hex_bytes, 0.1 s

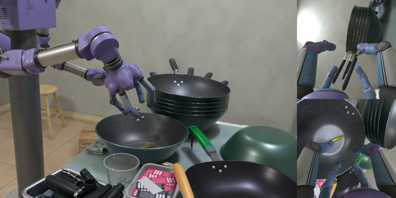R -16 326 989, 46 84 30, 88 -39 -27, 77, tips 0 -60 185, 37 0 179, 0 37 179, -37 0 179. L -74 342 1548, 77 -21 -60, -38 61 -70, 92, tips 0 56 179, 56 0 179, 0 -56 179, -55 0 179. Camera 521, 2 29 96, 100 -5 0

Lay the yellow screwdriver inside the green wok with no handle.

8008008008008008009AB800800800800800800800800800800800800800800800800800800877800800800800800800800800800800800800
